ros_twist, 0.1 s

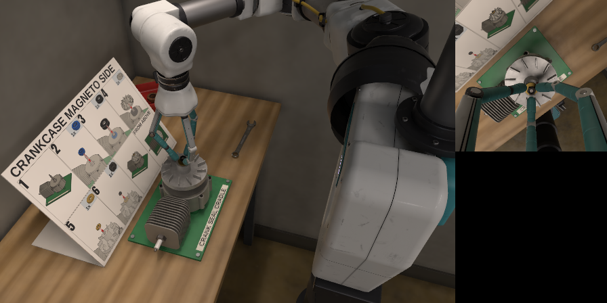R 382 -213 167, 0 0 -100, -94 -35 0, 17, tips 0 -15 200, 13 7 200, -13 8 199. Base. Camera 81 346 815, 23 -67 -71, -94 -33 0

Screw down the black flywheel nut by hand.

twist: {linear: {x: 0.000, y: 0.000, z: 0.000}, angular: {x: -0.02, y: 0.04, z: 2.26}}
gripper: {position: 0.017}
thumb: {thumb_x: 0.000, thumb_y: 0.000, thumb_z: 0.000}
index: {index_x: 0.000, index_y: 0.000, index_z: 0.000}
middle: {middle_x: 0.000, middle_y: 0.000, middle_z: 0.000}
cmd_vel: {linear: {x: 0.000, y: 0.000}, angular: {z: 0.00}}
